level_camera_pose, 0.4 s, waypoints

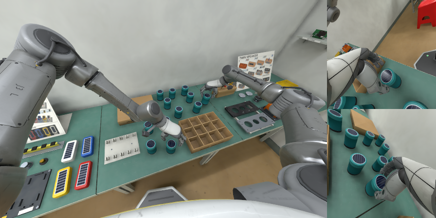R 339 563 643, 0 100 0, -89 0 45, 50, tips 13 17 134, 26 83 135, 7 84 135, -11 43 67. L 44 548 261, 0 100 0, -98 0 21, 68, tips 12 -9 134, 26 -93 135, 7 -93 135, -11 -44 71. Base. Camera 657, 0 74 67, 100 0 0
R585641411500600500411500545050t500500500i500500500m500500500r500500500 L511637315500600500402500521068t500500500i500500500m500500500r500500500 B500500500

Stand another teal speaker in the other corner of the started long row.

R587627393500600501410500543035t501516498i499491499m500491499r500501495 Lt500501500r500500499
